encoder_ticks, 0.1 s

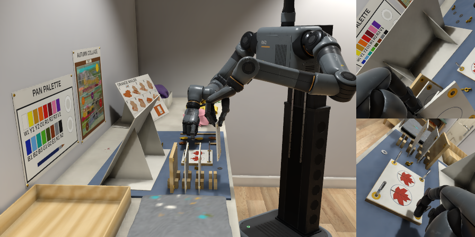R joints 17 36 -42 109 34 -58 8, 524 -80 64, 0 -1 -100, 72 69 -1, 32, tips 17 13 110, 27 80 111, 6 44 74, -13 40 67. L joints 28 56 -23 108 60 -68 -9, 615 256 229, 10 14 -98, -73 68 2, 0, tips 17 -39 124, 24 -53 126, 6 -53 125, -13 -51 121. Torso joints 735. Base. Camera 1277 1236 557, -44 -86 -26, -89 46 -2
2244,2463,1565,3284,2430,1389,2135,32,17,13,110,27,80,111,6,44,74,-13,40,67,2366,2686,1782,3278,2727,1277,1950,0,17,-39,124,24,-53,126,6,-53,125,-13,-51,121,735,0,0,2048

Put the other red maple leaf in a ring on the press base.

2315,2392,1533,3187,2426,1400,2127,32,17,13,110,27,79,111,6,44,74,-13,40,67,2366,2686,1782,3278,2727,1277,1950,0,23,-75,104,22,-27,112,6,-48,122,-13,-44,118,735,0,0,2048
